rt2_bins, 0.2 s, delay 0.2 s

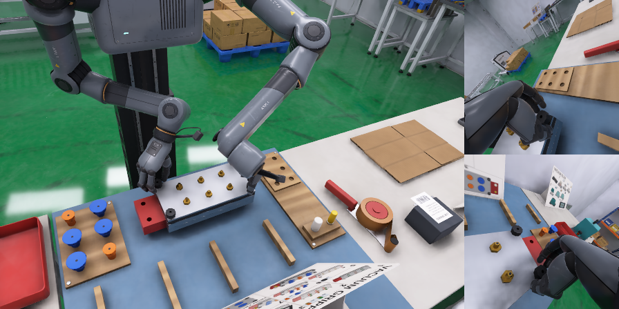R 310 -78 101, 1 1 -100, 49 -87 0, 35, tips 17 21 124, 26 72 124, 6 72 124, -13 40 66. L 425 178 102, 1 0 -100, 76 -65 1, 35, tips 17 -21 124, 26 -73 124, 6 -73 125, -13 -41 66. Base. Camera 937 -230 821, -62 39 -68, 46 88 9

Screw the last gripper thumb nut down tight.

0 128 128 128 127 127 215 162 128 128 128 128 128 128 128 128 128 128 128 128 128 129 128 128 128 215 163 128 128 128 128 128 128 128 128 128 128 128 128 128 128 128
